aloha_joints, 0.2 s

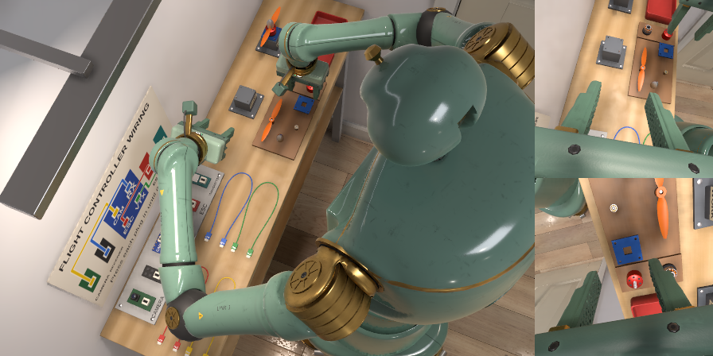R joints 35 31 -49 103 89 -127 -11, 403 -183 112, -1 -1 -100, 97 25 -1, 54. L joints 42 32 -50 101 91 -74 -8, 468 45 209, 18 -68 -71, -97 -25 0, 50. Torso joints 453. Base. Camera -36 372 1427, 26 -23 -94, -79 -61 -7
[0.740, 0.557, -0.875, 1.762, 1.592, -1.292, -0.141, 0.45, 0.608, 0.543, -0.850, 1.794, 1.561, -2.210, -0.189, 0.49, 0.453, 0.000, 0.000, 0.000]

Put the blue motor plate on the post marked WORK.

[0.775, 0.583, -0.908, 1.791, 1.595, -1.267, -0.118, 0.45, 0.674, 0.591, -0.924, 1.815, 1.598, -2.152, -0.166, 0.49, 0.429, 0.000, 0.000, 0.000]
